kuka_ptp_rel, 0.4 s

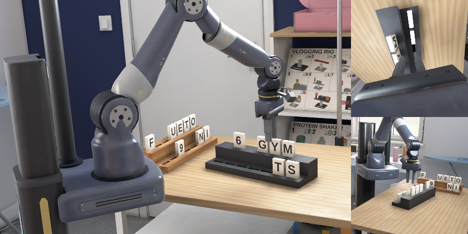R joints -3 46 78 0 56 58, 563 30 939, 0 0 -100, -81 -59 0, 26. Torso joints 544. Base. Camera -296 -1511 1472, 32 91 -25, 93 -35 -7

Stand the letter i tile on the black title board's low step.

PTP_REL {A1 -12.16, A2 0.26, A3 -2.05, A4 -0.26, A5 1.60, A6 -10.17}
